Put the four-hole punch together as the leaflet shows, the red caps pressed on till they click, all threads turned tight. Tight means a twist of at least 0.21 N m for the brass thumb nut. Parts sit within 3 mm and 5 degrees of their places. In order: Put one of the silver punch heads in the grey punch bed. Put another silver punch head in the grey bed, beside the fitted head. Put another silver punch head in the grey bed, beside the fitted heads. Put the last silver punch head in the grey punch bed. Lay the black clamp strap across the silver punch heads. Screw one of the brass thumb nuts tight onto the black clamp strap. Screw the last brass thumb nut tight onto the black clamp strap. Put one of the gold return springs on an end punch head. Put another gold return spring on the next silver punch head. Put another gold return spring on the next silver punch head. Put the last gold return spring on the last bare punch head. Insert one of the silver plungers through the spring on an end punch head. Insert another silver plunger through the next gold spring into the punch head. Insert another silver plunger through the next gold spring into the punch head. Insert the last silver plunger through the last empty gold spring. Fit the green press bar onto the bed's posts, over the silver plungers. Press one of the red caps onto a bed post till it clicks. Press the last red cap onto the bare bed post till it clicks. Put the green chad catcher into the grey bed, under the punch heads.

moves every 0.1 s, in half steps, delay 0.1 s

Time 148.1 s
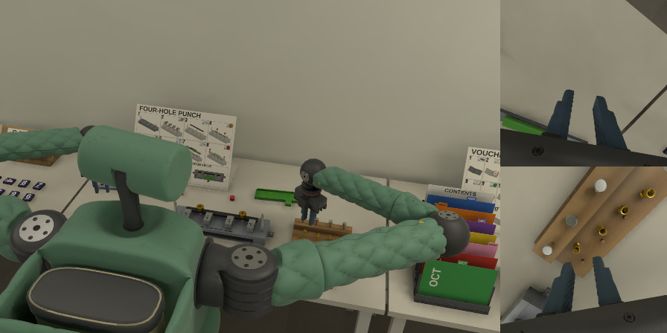C536 R559806588500600500569500427024e629725485 L376785602501600500401501487025e269709536

R527524495500492500500
R509514498
R503504497
hold
hold
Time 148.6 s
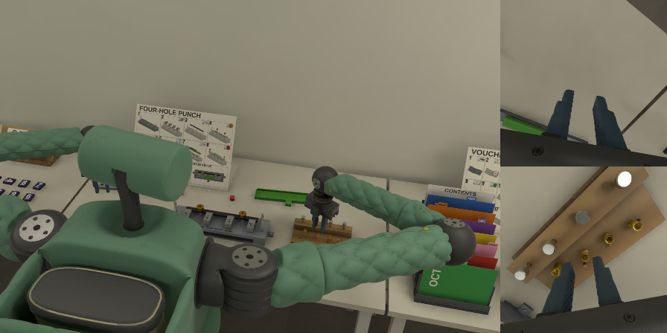C536 R566812586499600500575500433024e630726480 L376785602500600500401500487025e269709536

hold
hold
R497498500
hold
R499496498
hold
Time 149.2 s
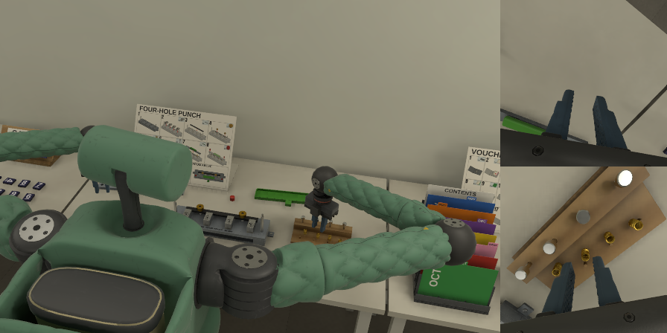C536 R566812586500600500575500433024e630726481 L376785602500600500401500487025e269709536

hold
hold
R502518496500502500500
R503536495
R502542496502502499500
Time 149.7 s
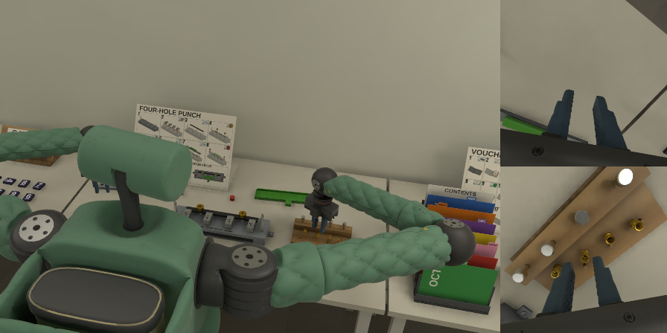C536 R566814586500600500574500433024e630727481 L376785602501600500401501487025e269709536

R502536499
R500520497
R500504497500500500500
hold
hold
R499498498500500500476
